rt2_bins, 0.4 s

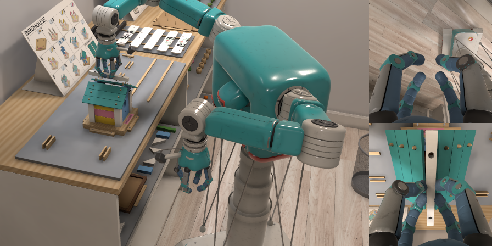R 481 -281 213, 0 0 -100, 98 21 0, 14, tips 0 -13 123, 15 0 123, 0 14 123, -14 0 122. L 388 359 216, 0 0 -100, 70 -72 0, 26, tips 0 19 123, 20 0 123, 0 -20 123, -20 0 124. Base. Camera 743 1270 1083, -28 -78 -57, -95 31 4

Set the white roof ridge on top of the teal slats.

0 128 128 123 130 129 130 255 128 128 128 128 127 127 128 128 128 128 128 128 128 128 128 128 128 128 202 128 128 128 128 128 128 128 128 128 128 128 128 128 128 128
